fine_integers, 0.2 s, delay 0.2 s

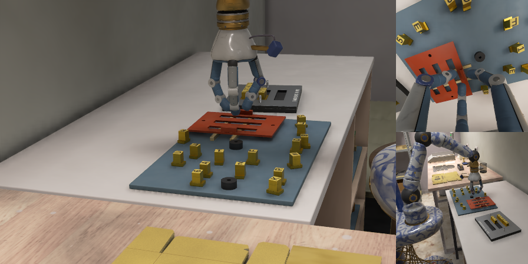R 484 75 77, -2 0 -100, 75 66 -2, 25, tips 0 -21 146, 18 10 146, -17 10 146. Base. Camera 165 1185 395, 32 -90 -31, -94 -33 -3
48397,7452,7703,-12885,-28445,153,2467,0,-2071,14644,1766,990,14609,-1741,993,14626,0,0,0

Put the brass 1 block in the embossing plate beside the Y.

47703,19078,7352,-6822,-30627,-54,2510,0,-2081,14643,1764,988,14617,-1768,1013,14639,-4,9,-1
